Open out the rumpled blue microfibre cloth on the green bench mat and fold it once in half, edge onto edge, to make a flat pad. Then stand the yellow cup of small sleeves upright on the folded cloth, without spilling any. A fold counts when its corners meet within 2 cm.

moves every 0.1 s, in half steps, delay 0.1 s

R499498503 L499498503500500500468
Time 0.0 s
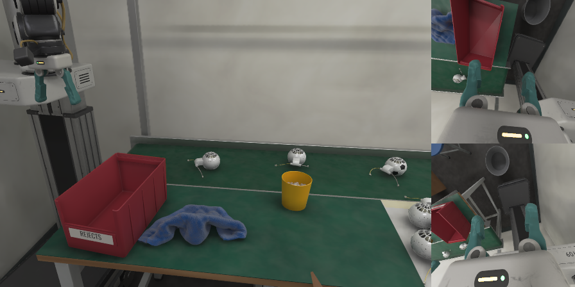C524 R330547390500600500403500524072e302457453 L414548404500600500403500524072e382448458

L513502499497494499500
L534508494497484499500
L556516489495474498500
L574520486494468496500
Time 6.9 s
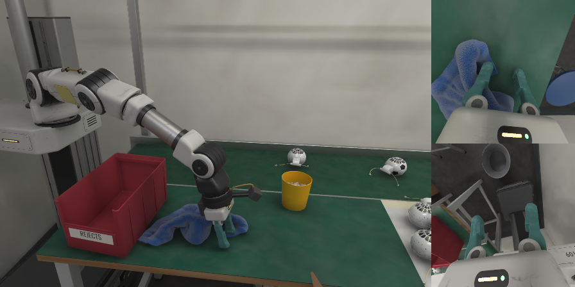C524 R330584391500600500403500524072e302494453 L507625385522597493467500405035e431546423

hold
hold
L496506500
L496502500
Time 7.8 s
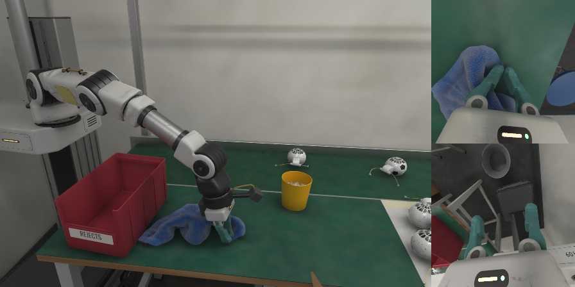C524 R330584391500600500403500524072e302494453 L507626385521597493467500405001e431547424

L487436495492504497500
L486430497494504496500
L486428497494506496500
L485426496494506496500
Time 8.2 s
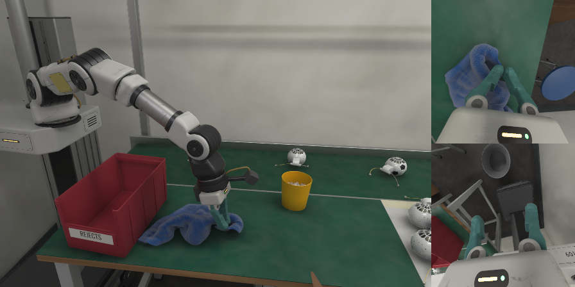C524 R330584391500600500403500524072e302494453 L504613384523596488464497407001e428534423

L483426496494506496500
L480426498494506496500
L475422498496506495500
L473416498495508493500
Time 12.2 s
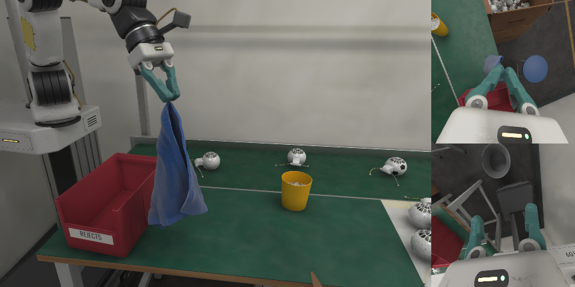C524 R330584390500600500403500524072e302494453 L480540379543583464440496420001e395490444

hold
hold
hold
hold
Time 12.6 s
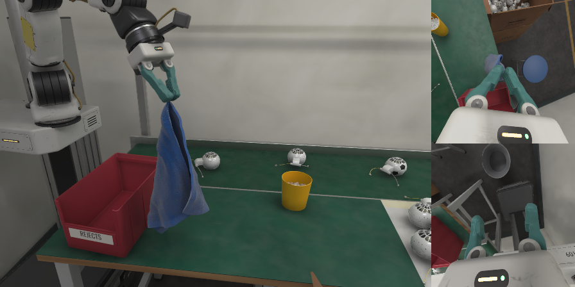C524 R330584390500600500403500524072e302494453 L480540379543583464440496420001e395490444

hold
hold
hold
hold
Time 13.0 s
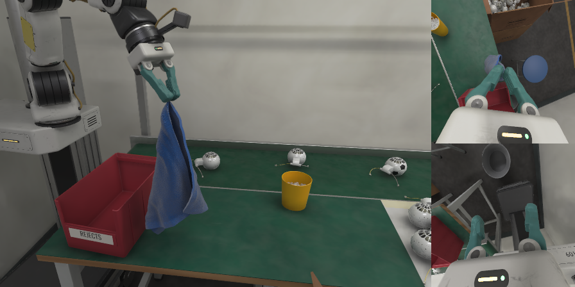C524 R330584390500600500403500524072e302494453 L480540379543583464440496420001e395490444

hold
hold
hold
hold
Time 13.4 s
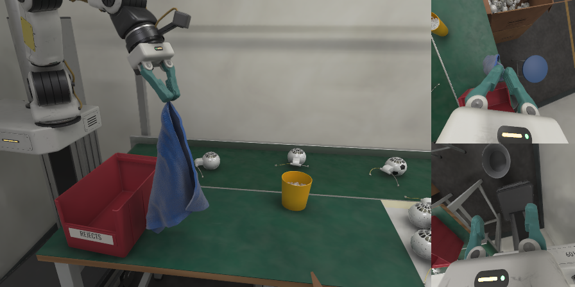C524 R330584390500600500403500524072e302494453 L480540379543583464440496420001e395490444

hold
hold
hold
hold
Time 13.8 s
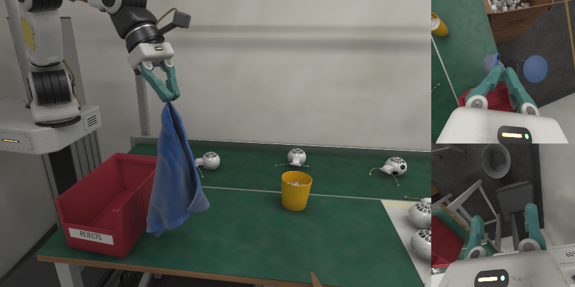C524 R330584390500600500403500524072e302494453 L480540379543583464440496420001e395490444

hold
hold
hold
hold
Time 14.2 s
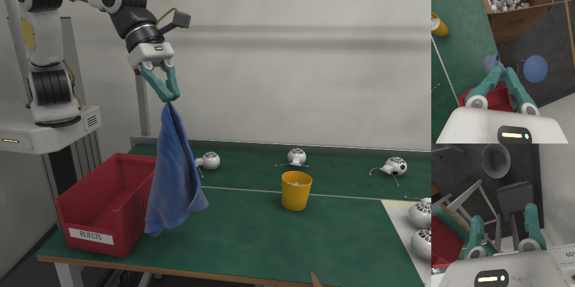C524 R330584390500600500403500524072e302494453 L480540379543583464440496420001e395490444

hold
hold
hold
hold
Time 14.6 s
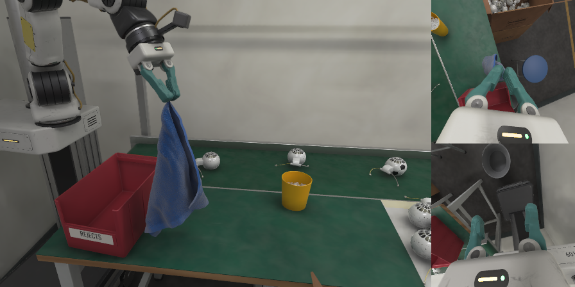C524 R330584390500600500403500524072e302494453 L480540379543583464440496420001e395490444

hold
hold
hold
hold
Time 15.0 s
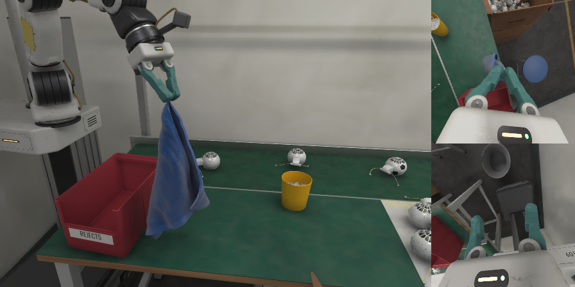C524 R330584390500600500403500524072e302494453 L480540379543583464440496420001e395490444

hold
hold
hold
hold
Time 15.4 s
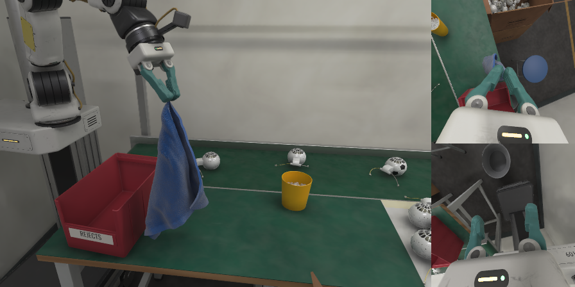C524 R330584390500600500403500524072e302494453 L480540379543583464440496420001e395490444

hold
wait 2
L495522509504502505500
L491548515510504509500
L497568523515506511500
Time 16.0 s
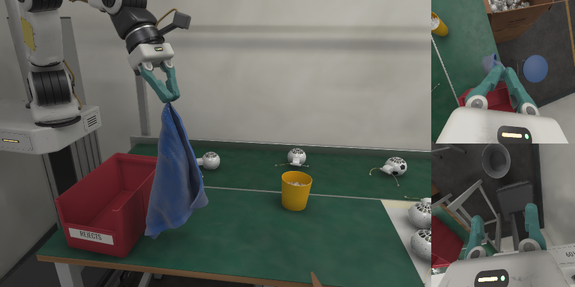C524 R330584390500600500403500524072e302494453 L480541379541584465440496420001e395490444

L506578530515506511500
L523576534515504509500
L535572537514502507500
L541570539512502508500
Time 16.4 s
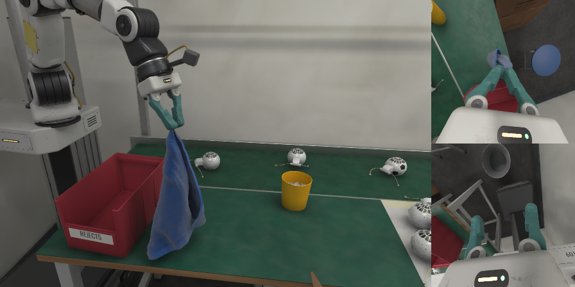C524 R330584390500600500403500524072e302494453 L482557384534590473437500422001e399493440

L543568538511502506500
L545564539511502504500
L546562541510502502500
L549560542
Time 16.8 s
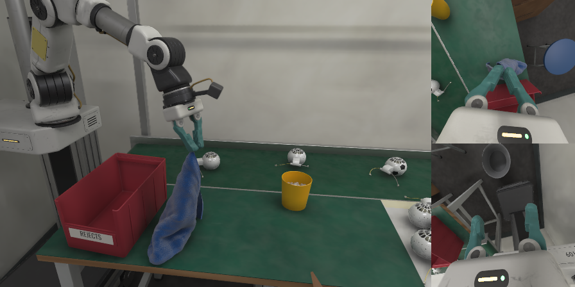C524 R330584390500600500403500524072e302494453 L491572392529594480436504423001e409499436

L549560542504500500500
L549560544504502500500
L551560543506502499500
L550558542506500499500
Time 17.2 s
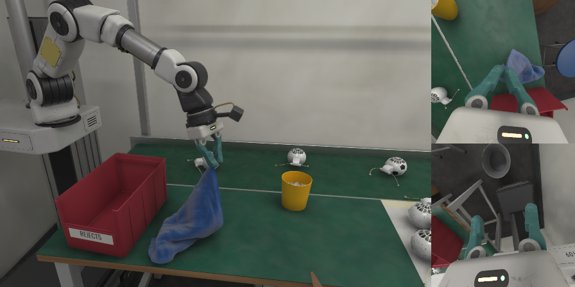C524 R330584390500600500403500524072e302494453 L501585400527595484435506424001e419507435

L549558542504500500500
L549558544504502500500
L552558545504502500500
L554556544505500496500
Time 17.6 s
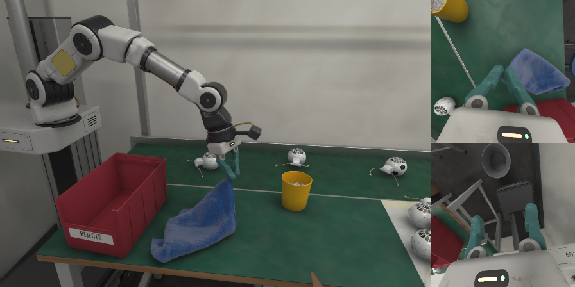C524 R330584390500600500403500524072e302494453 L512598409526596488435509425001e429518436

L555554546503500492500
L555550548502500488500
L557548547498500486500
L557548547498500486500
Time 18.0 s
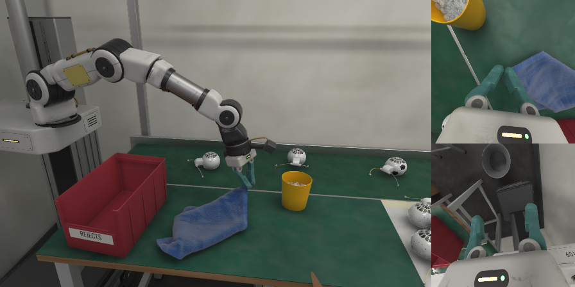C524 R330584390500600500403500524072e302494453 L524611419530595491435513425001e437532440

L555546546500498485500
L544536538501498487500
L533524525501500491500
L517512514
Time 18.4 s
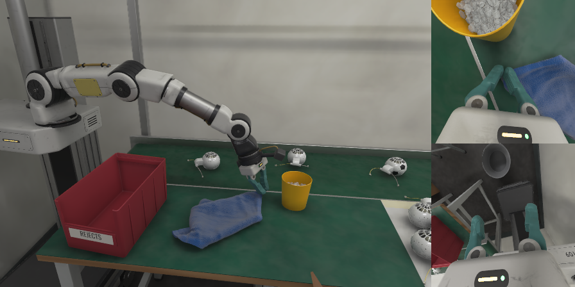C524 R330584391500600500403500524072e302494453 L535621428538592491437518425001e442545445

hold
hold
L498496501499500498500
hold
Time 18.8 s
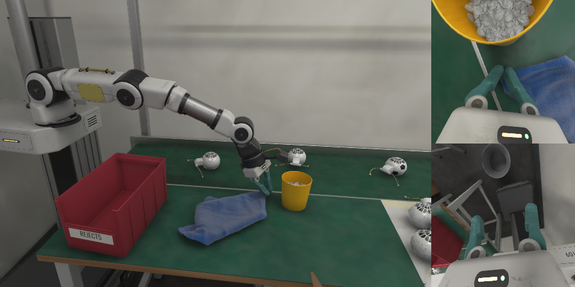C524 R330584391500600500403500524072e302494453 L537622429539591491437520425001e443550447

hold
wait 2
L497496499
hold
hold
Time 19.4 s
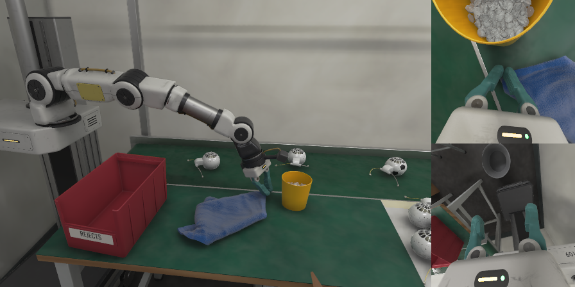C524 R330584391500600500403500524072e302494453 L538622429540591491437520425001e443550447

hold
L494472502502502499500
L490444502
L487420501502504499500
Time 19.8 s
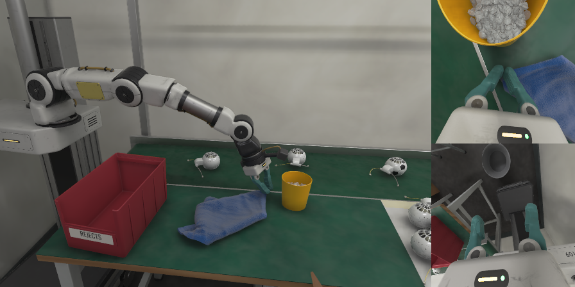C524 R330584391500600500403500524072e302494453 L537619429540591491436520426001e443548447

L486410502502506499500
L487404501502508499500
L489404505504506500500
L496410511505506496500
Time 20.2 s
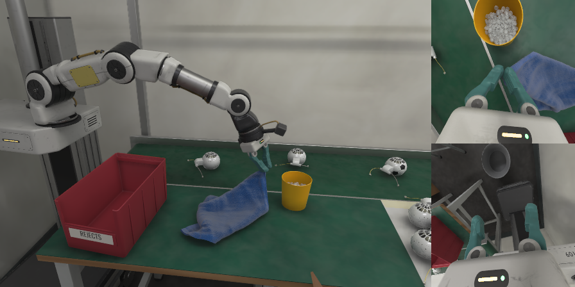C524 R330584391500600500403500524072e302494453 L535601429540591490434522429001e440532446

L502412514502506490500
L506416519503506488500
L509416520503506488500
L511416521503506488500
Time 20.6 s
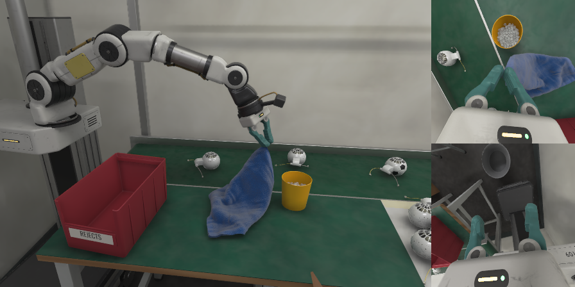C524 R330584391500600500403500524072e302494453 L536583432546588491432528432001e436522447

L510416518503508488500
L493424503504512489500
L473436483505516491500
L450464460506518499500
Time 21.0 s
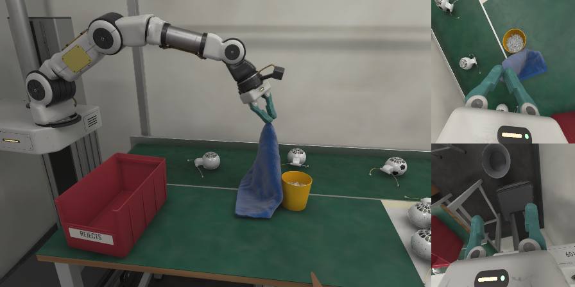C524 R330584391500600500403500524072e302494453 L536567434552585490430535438001e432515449

L435492445507520506500
L430508438507522510500
L429512437507522510500
L429512437507522512500
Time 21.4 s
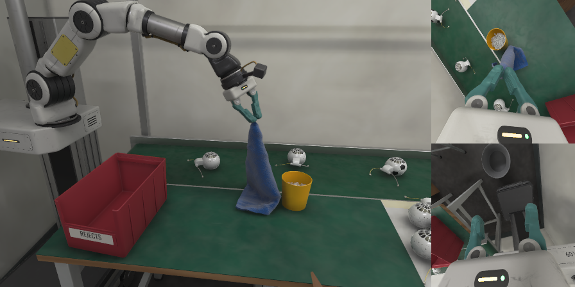C524 R330584391500600500403500524072e302494453 L523565422547587486421536451000e424506447

L428512439507520512500
L428520439507522512500
L434530441507524510500
L438544446509526511500
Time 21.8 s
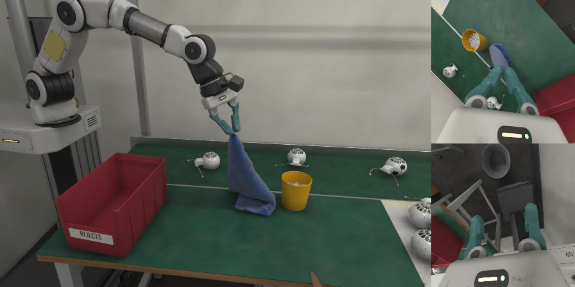C524 R330584391500600500403500524072e302494453 L509569409538591484411531466000e418502443

L442552451510528513500
L445560452512530512500
L446562456511530511500
L449562457511528511500
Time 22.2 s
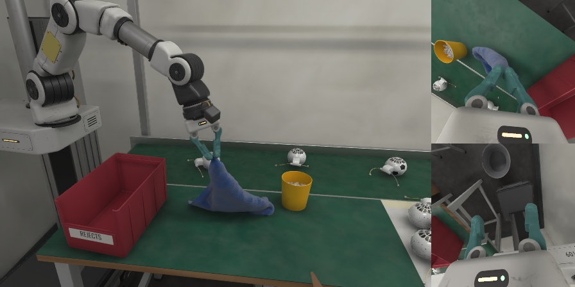C524 R330584390500600500403500524072e302494453 L497581398528595485404526487000e417503440

L450564458511528511500
L456562462510524509500
L463560470508520509500
L467560473506518508500
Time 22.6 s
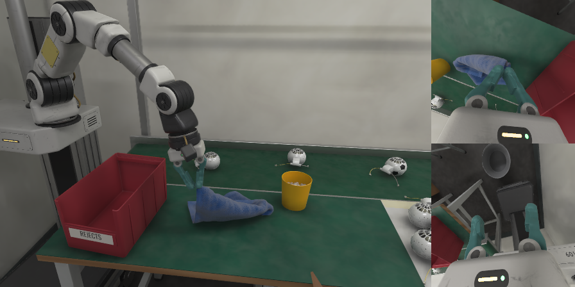C524 R330585390500600500403500524072e302494453 L488595389519598488402519507000e418508434

L468562477506518508500
L471562478507516506500
L471562478507516506500
L473562477507516506500
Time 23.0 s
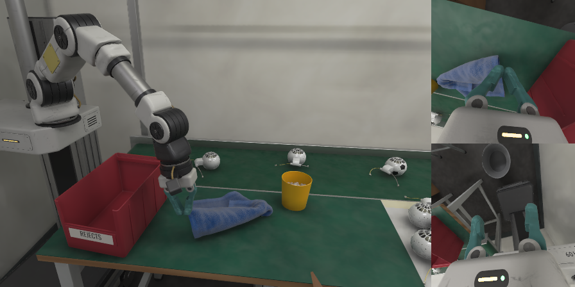C524 R330584391500600500403500524072e302494453 L482608384512599491403513520000e421515429

L473560479506516508500
L477552482505514507500
L481540486504510505500
L487522495503506501500
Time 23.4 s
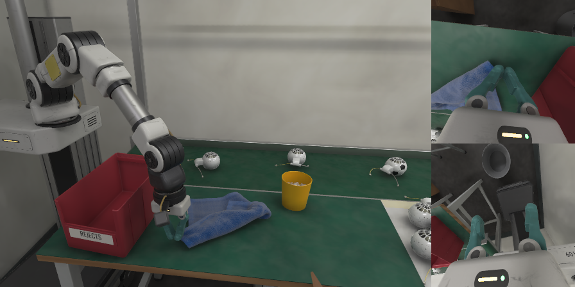C524 R330584390500600500403500524072e302494453 L477621379506600495405507531000e423523424

L494506501
hold
hold
hold
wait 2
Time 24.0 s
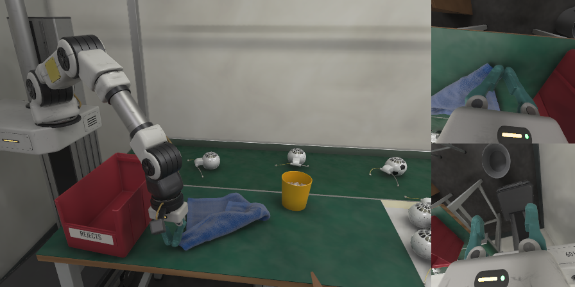C524 R330585390500600500403500524072e302494453 L476623378506600496406507532000e424526423

L501496502
hold
hold
L499498503
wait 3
L499498503500500500536
hold
hold
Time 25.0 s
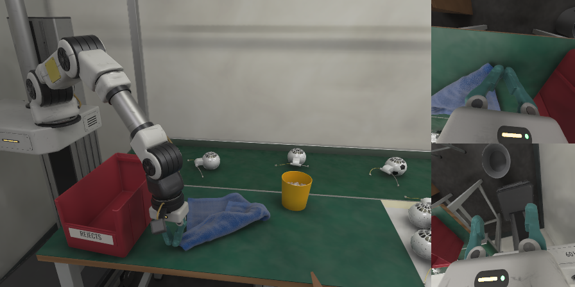C524 R330584390500600500403500524072e302494453 L476623379506600496406507532000e424526423

L498496501
hold
hold
hold
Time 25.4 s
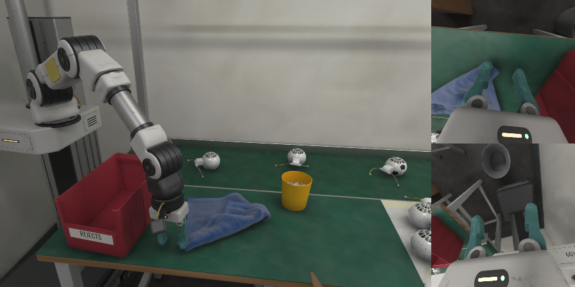C524 R330584390500600500403500524072e302494453 L476623378506600496406507532036e424526423

L499480503
L500456504
L502444525500506500500
L506444554501512502500
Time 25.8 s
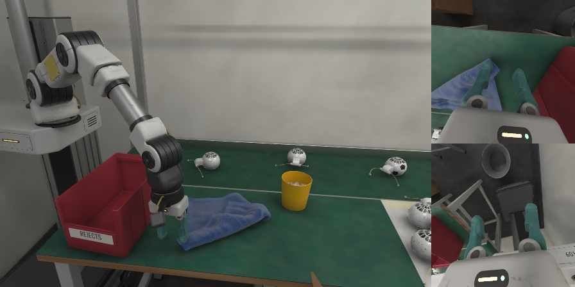C524 R330585390500600500403500524072e302494453 L476617379506600496406507533036e423523424

L510456580502518504500
L516474598504520505500
L517490606504522505500
L516498608504524505500
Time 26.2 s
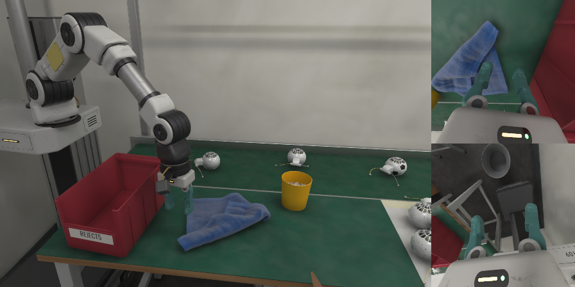C524 R330584391500600500403500524072e302494453 L479610396503600497410504544036e423514433

L514506605503524503500
L514516598503522503500
L510520580503516503500
L508520560503512503500
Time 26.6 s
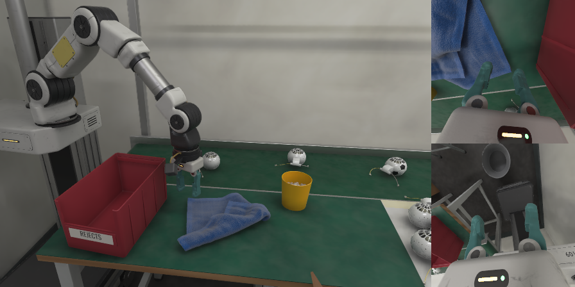C524 R330584391500600500403500524072e302494453 L482613418500600499420501559036e427511444

L504512535
L502504514502502499500
hold
hold
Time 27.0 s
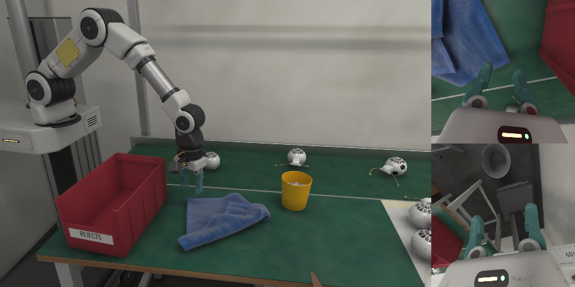C524 R330584391500600500403500524072e302494453 L483615423500600500421500562036e428511446

L496518502500506500500
L493538505500510500500
L495542504499510498500
L496532502
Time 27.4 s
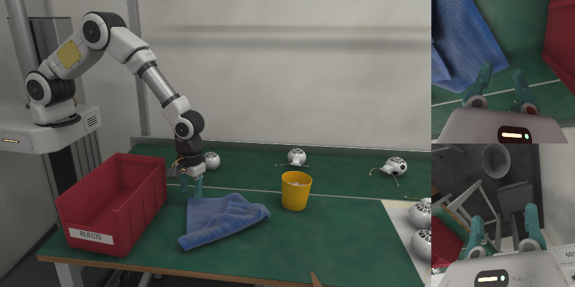C524 R330584391500600500403500524072e302494453 L483620423500600500424500565036e430513446

L496526502500502500500
L496522502
L499512503
L499504503
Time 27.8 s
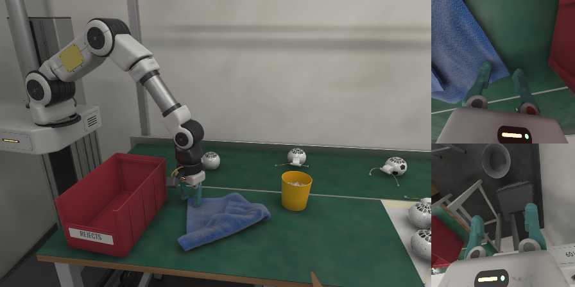C524 R330584391500600500403500524072e302494453 L482625423500600500425500566036e432517445

hold
hold
L499504503500500500464
hold
hold
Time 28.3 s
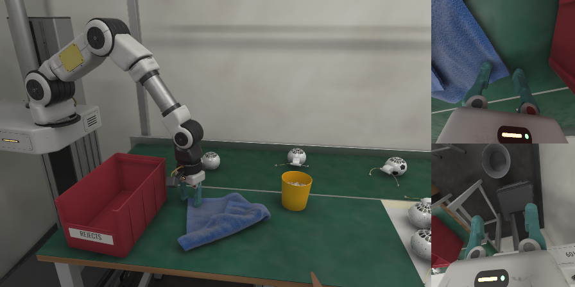C524 R330584391500600500403500524072e302494453 L482625423501600499425501567036e432517445

hold
hold
hold
hold
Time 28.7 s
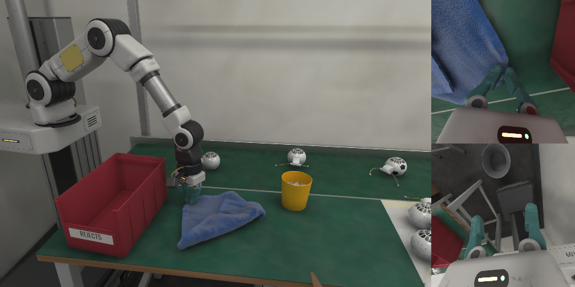C524 R330584391500600500403500524072e302494453 L482626423501600500425501567002e432517445

hold
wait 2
L498496501
L505476496499496498500
L512452488498494494500
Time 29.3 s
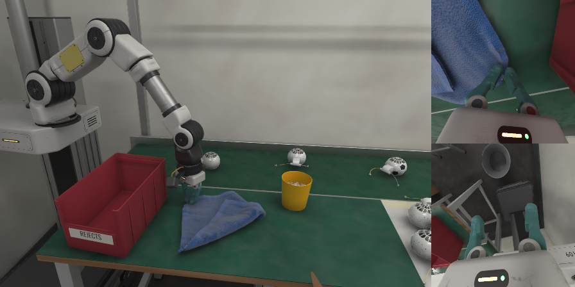C524 R330584391500600500403500524072e302494453 L482625423500600500425500566002e432517445

L519430483497492493500
L522418480494490492500
L524412479493488490500
L521412478493488490500
